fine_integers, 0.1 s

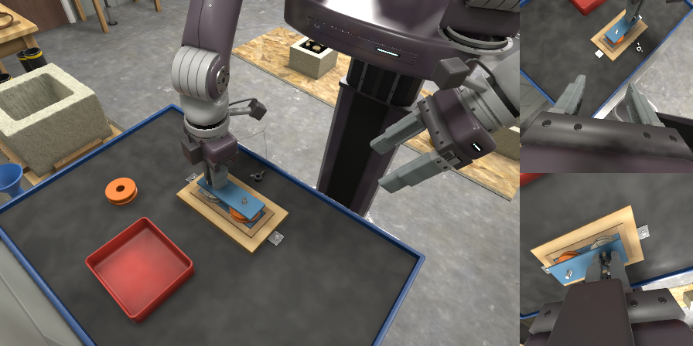R 517 -57 64, -1 0 -100, -21 -98 1, 17. L 409 196 194, 36 -50 -79, -82 -58 -1, 65. Base. Camera 773 251 532, -51 -41 -75, -64 77 2
51716,-5718,6378,31190,-3288,-184,1679,40914,19612,19390,24126,-12514,8391,6500,0,0,0

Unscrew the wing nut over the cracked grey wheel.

51801,-5676,6384,31050,4777,-134,20,40963,19619,19370,24123,-12511,8389,6500,-4,-23,0
